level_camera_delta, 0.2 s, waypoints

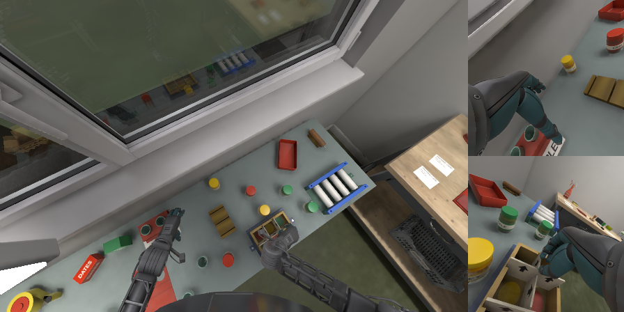R 248 896 -39, 11 99 11, 90 -14 42, 14, tips 15 33 125, 24 62 125, 6 61 125, -10 41 66. L -241 821 -15, 0 100 0, 0 0 -100, 96, tips 15 12 123, 21 -106 124, 4 -106 125, -13 -107 122. Base. Head 0 69. Camera 1773, 0 93 36, 100 0 0

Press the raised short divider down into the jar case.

R500511500500500500501t500499500i501500500m500500500r500500499 B500500500
